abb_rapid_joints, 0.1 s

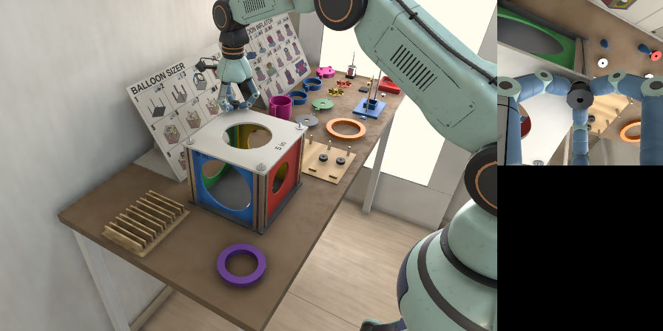R joints 19 48 57 3 67 77, 606 -210 198, 1 0 -100, -11 -99 0, 24, tips 0 -20 133, 17 10 133, -18 10 133. Torso joints 280. Base. Camera 101 562 690, 41 -68 -60, -86 -51 0
MoveAbsJ [18.8,48.0,57.4,2.6,66.9,76.8], vmax, fine, tool0;
g_MoveTo 24.4;
Set_thumb [0.0,-19.7,132.9];
Set_index [17.5,10.2,133.1];
Set_middle [-17.8,10.5,133.2];
Set_torso [280.0];
Set_base [0.0,0.0,0.0];

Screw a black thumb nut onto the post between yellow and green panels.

MoveAbsJ [18.7,47.8,57.7,2.5,66.9,84.9], vmax, fine, tool0;
g_MoveTo 9.2;
Set_thumb [0.0,-18.7,130.9];
Set_index [13.5,7.2,130.1];
Set_middle [-13.8,7.5,130.2];
Set_base [0.0,-0.2,0.0];
